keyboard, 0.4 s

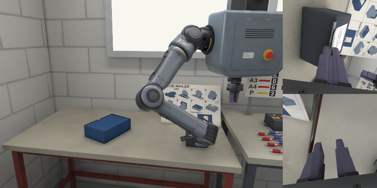R 626 407 1357, 0 100 0, 97 0 25, 23. L 312 512 1037, 15 42 89, 7 -91 42, 2. Base. Camera 599, 0 26 97, 100 0 0

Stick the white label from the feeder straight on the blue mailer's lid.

L> r3 s1 x2
